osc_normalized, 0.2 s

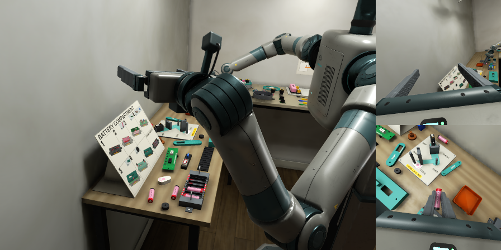R 519 -639 952, 45 21 -87, 43 -90 0, 18. L 640 345 1400, 56 -83 -7, -83 -55 -13, 128. Camera 519 934 1556, 6 -90 -42, -100 -8 4

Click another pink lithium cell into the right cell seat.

[0.005, 0.257, 0.117, -0.005, 0.001, -0.058, 1.00, 0.005, 0.002, -0.003, 0.000, 0.000, -0.001, -1.00]
